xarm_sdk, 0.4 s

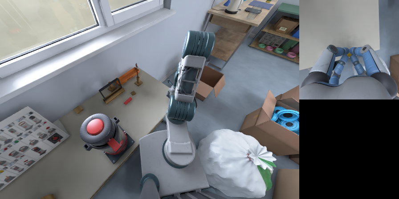R 464 -113 34, 0 0 -100, -40 -92 0, 10, tips 0 -13 157, 14 0 157, 0 17 157, -15 0 157. Base. Camera 10 152 788, 53 -8 -84, -14 -99 0
arm.set_servo_cartesian([463.9, -113.1, 34.1, 180.0, -0.2, -23.7])
arm.set_gripper_position(55)
arm.move_thumb(0.0, -12.8, 156.9)
arm.move_index(13.7, 0.0, 157.1)
arm.move_middle(0.0, 16.5, 157.2)
arm.move_ring(-15.4, 0.0, 156.8)
base.move(0.0, 0.0, 0.0)

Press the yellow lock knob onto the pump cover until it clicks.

arm.set_servo_cartesian([451.8, -53.8, 93.6, 179.9, 0.1, -16.7])
arm.set_gripper_position(0)
arm.move_thumb(0.0, 5.7, 146.1)
arm.move_index(-14.8, 0.0, 137.5)
arm.move_middle(0.0, -12.4, 138.0)
arm.move_ring(12.4, 0.0, 138.7)
